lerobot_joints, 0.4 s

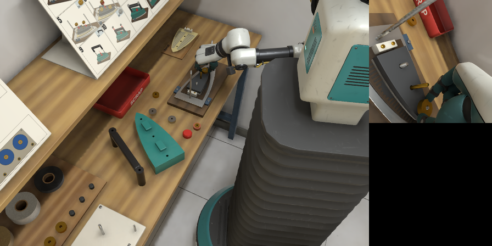R joints -27 22 114 -5 -51 10, 313 -373 65, 2 -33 -95, 100 4 0, 10, tips 16 29 124, 16 63 125, 6 43 64, -9 41 58, -21 41 52. Torso joints 457. Base. Camera 277 642 1035, 7 -61 -79, -99 -12 1
{"j1.pos": -26.9, "j2.pos": 22.0, "j3.pos": 113.6, "j4.pos": -5.4, "j5.pos": -50.6, "j6.pos": 9.8, "grip.pos": 10, "thumb_x.pos": 16.4, "thumb_y.pos": 28.7, "thumb_z.pos": 123.7, "index_x.pos": 16.3, "index_y.pos": 63.1, "index_z.pos": 125.2, "middle_x.pos": 6.2, "middle_y.pos": 43.4, "middle_z.pos": 64.5, "ring_x.pos": -9.4, "ring_y.pos": 40.7, "ring_z.pos": 57.7, "little_x.pos": -21.4, "little_y.pos": 40.6, "little_z.pos": 52.2, "t1.pos": 457.2, "forward.pos": 0.0, "left.pos": 0.0, "turn_left.pos": 0.0}

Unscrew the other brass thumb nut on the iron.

{"j1.pos": -24.8, "j2.pos": 23.4, "j3.pos": 113.4, "j4.pos": -0.6, "j5.pos": -54.3, "j6.pos": 8.8, "grip.pos": 24, "thumb_x.pos": 15.7, "thumb_y.pos": 17.1, "thumb_z.pos": 123.9, "index_x.pos": 16.1, "index_y.pos": 75.4, "index_z.pos": 125.5, "middle_x.pos": 6.2, "middle_y.pos": 43.4, "middle_z.pos": 67.1, "ring_x.pos": -9.4, "ring_y.pos": 39.9, "ring_z.pos": 60.5, "little_x.pos": -21.6, "little_y.pos": 40.6, "little_z.pos": 54.9, "t1.pos": 457.1, "forward.pos": -0.1, "left.pos": 0.1, "turn_left.pos": 0.0}
